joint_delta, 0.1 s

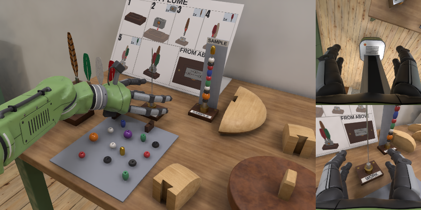R joints -9 7 24 48 88 53 -14, 697 -276 56, 76 -58 -28, -61 -79 0, 100, tips 18 -61 151, 18 55 152, -18 54 152, -18 -54 152. L joints -22 -38 78 76 111 158 -136, 381 76 127, 0 0 -100, 0 -100 0, 126, tips 18 74 147, 18 -74 147, -18 -74 147, -18 74 147. Torso joints 787. Base. Camera 121 -459 405, 82 23 -53, 29 -96 3

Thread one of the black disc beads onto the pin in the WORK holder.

R500500500500500500500526t500487496i500519495m500520495r500480495 B500500500
